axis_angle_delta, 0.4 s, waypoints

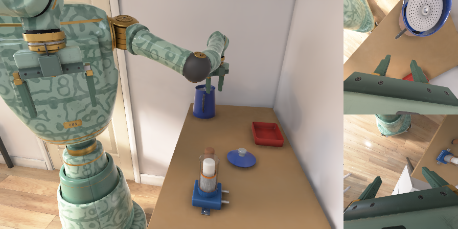R 411 15 340, 0 0 -100, 0 100 0, 110. L 122 613 185, -2 0 -100, 0 100 0, 55. Base. Camera 894 64 521, -82 35 -44, 41 91 -3

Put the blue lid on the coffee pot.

right position: 0.0 0.0 0.0; rotation: 0.95 -0.32 0.05 0.1
left position: 13.8 -3.1 -5.1; rotation: -0.37 -0.93 -0.02 0.4
base: 0.0 0.0 0.0
